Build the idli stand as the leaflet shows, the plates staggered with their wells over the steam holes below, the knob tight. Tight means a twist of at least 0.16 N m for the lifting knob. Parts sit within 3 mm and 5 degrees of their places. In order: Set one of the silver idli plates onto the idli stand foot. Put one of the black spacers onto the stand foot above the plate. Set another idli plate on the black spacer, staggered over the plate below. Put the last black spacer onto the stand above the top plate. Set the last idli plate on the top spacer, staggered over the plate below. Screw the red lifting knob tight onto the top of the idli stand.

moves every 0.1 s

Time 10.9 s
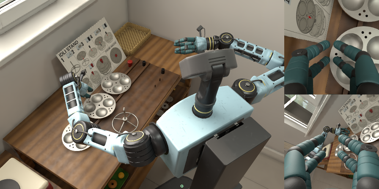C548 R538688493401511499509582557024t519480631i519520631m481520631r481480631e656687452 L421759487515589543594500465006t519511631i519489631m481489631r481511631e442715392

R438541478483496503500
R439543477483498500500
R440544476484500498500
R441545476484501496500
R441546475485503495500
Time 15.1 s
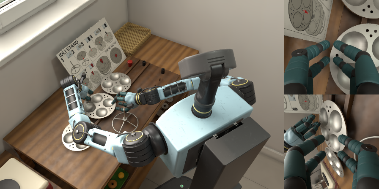C548 R465756466419553526548585477024t519480631i519520632m481520632r481480631e582723475 L421765487516589543594500465006t519511631i519489631m481489631r481511631e443716392

L500507500
L500507500
L500507500
hold
hold
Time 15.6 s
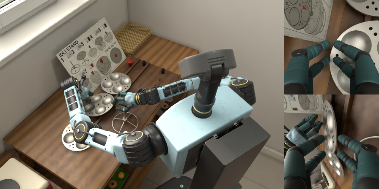C548 R465756466419553526548585477024t519480631i519520632m481520632r481480631e582723475 L420768487516589543594500465006t519511631i519489631m481489631r481510631e444716393

Lr500501501
hold
hold
R496505501500500501500
R491511503 Lr500502500
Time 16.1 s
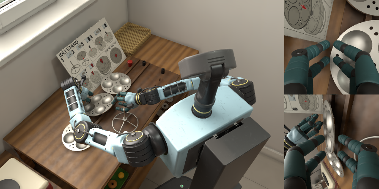C548 R465756466419553526548585477024t519480631i519520632m481520632r481480631e582723475 L420768487516589543594500465006t519511631i519489631m481489631r481511631e444716393

R487515504
R485515505501500501500
R484512505 Lr500502501
R484509505
R485506505
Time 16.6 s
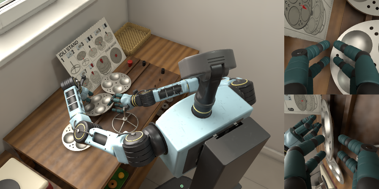C548 R460761468419552526547585478024t519480631i519520632m481520632r481480631e578724473 L420768487516589543594500465006t519511631i519489631m481489631r481511631e444716393

R486504504
R491503503
hold
R499500500
hold
